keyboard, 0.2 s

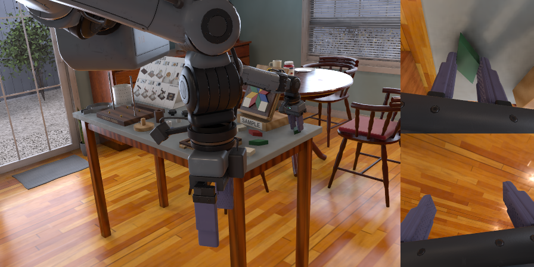R 5 327 523, 0 100 0, 28 0 96, 94. L 392 583 1639, 19 97 14, -60 0 80, 30. Base. Camera 607, -2 34 94, 100 7 0

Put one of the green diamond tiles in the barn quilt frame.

L> r1 x30
